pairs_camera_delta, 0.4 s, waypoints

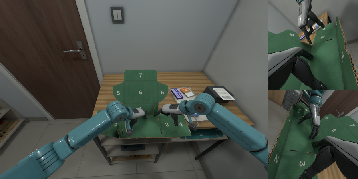R 178 165 569, 3 71 70, -83 -38 42, 71, tips 15 -12 123, 15 104 124, 6 43 75. L 22 191 586, 2 72 69, -76 46 -46, 96, tips 15 10 122, 22 -106 124, 4 -105 126. Base. Head -2 42. Camera 550, 0 -74 -67

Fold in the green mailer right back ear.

R: position x=-16 y=-3 z=+15 rotation rx=+5.4 ry=+0.2 rz=-4.4 grip=+1 thumb thumb_x=+0 thumb_y=+0 thumb_z=+0 index index_x=+1 index_y=+2 index_z=-1 middle middle_x=+0 middle_y=+0 middle_z=+0 | L: position x=-4 y=+13 z=+8 rotation rx=-1.6 ry=-1.0 rz=+0.8 thumb thumb_x=+1 thumb_y=-3 thumb_z=+1 index index_x=+0 index_y=+0 index_z=+0 middle middle_x=-1 middle_y=+1 middle_z=+1 | base forward=+0 left=+0 turn_left=+0.0
